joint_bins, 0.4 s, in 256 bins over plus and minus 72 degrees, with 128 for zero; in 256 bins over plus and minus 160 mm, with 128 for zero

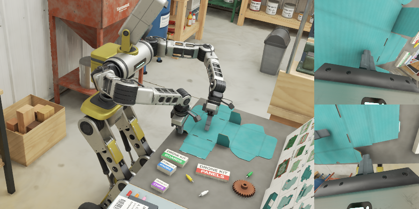R joints 114 41 -120 113 -71 59 -120, 400 -116 46, 0 24 -97, 3 -97 -24, 0. L joints 89 30 -99 90 -76 55 -122, 486 15 15, 5 -49 -87, 7 -87 49, 0. Torso joints 345. Base. Camera 843 -1420 1020, -34 78 -53, 89 45 9

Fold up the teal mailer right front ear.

124 127 132 128 135 115 125 0 128 128 128 128 128 128 128 0 127 128 128 128
